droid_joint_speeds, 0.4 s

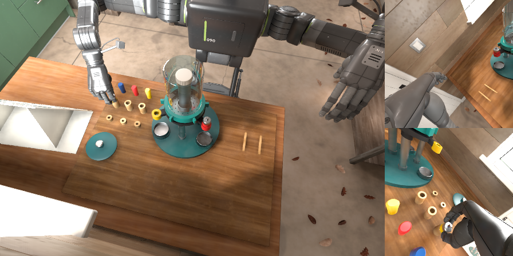R joints 123 95 -106 121 90 -60 4, 422 -380 73, 0 0 -100, 92 39 0, 21, tips 15 27 125, 24 63 126, 6 63 126, -10 41 66, -21 39 60. L joints 116 61 -51 102 93 -106 25, 450 308 331, 0 0 -100, -96 29 0, 96, tips 15 22 118, 21 -116 118, 4 -116 119, -12 -117 115, -28 -113 96. Torso joints 170. Base. Camera 828 25 755, -44 -8 -89, -21 98 1

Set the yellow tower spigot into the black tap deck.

[0.09, -0.05, 0.18, -0.04, 0.14, -0.23, 0.02, 0.96, 0.002, 0.022, -0.009, -0.003, -0.016, -0.004, 0.000, -0.006, -0.006, 0.000, 0.000, -0.010, 0.002, 0.001, -0.010, 0.00, 0.00, 0.00, 0.00, 0.00, 0.00, 0.00, 0.00, 0.000, 0.000, 0.000, 0.000, 0.000, 0.000, 0.000, 0.000, 0.000, 0.000, 0.000, 0.000, 0.000, 0.000, 0.000, 0.000, 0.000, 0.000, 0.000]
